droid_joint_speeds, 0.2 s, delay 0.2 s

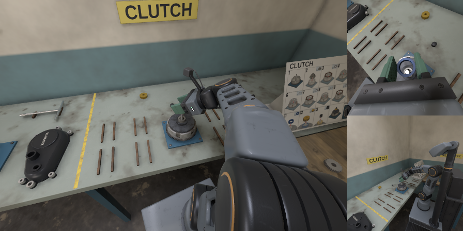R joints 35 -20 133 60 63 79, 386 -48 153, 63 51 -58, 62 -78 0, 42. Torso joints 292. Base. Head -23 46. Camera 14 135 521, 64 -28 -72, -39 -92 0

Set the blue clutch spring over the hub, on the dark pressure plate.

[0.02, 0.07, 0.14, 0.09, -0.08, -0.21, 0.66, 0.000, 0.000, 0.000, 0.00, 0.00, 0.00]
